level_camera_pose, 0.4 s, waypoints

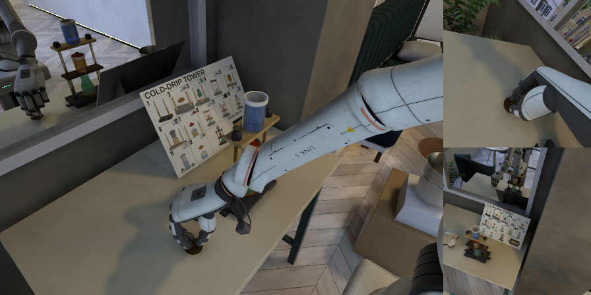R -63 661 419, -2 100 0, -100 -2 10, 6, tips 21 52 177, 34 81 179, 9 78 178, -14 57 94, -30 56 84. Base. Camera 689, 1 64 77, 100 -2 0
R484665355498600500400498510006t500500500i500500500m500500500r500500500l500500500 B500500500

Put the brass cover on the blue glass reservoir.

R484665355498600501400498510000t501511497i498493498m500496498r500500496l501500496
